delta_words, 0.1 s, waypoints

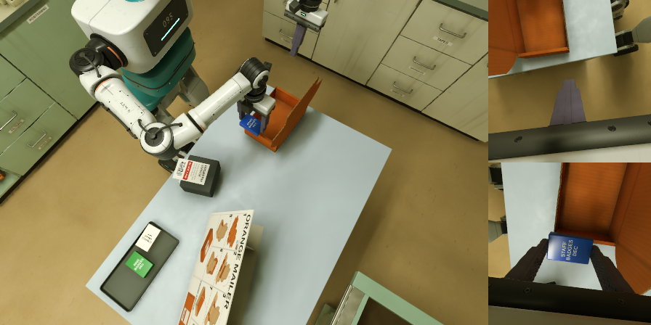R 19 828 465, 0 100 0, 81 0 -58, 79. L 172 773 726, -12 98 -16, -81 0 58, 0. Base. Camera 955, -1 93 35, 100 1 0

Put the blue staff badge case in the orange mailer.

R right 62 down 8 away 70 ccw 3 tipright 1 close 8 L right 0 tipaway 0 B500500500
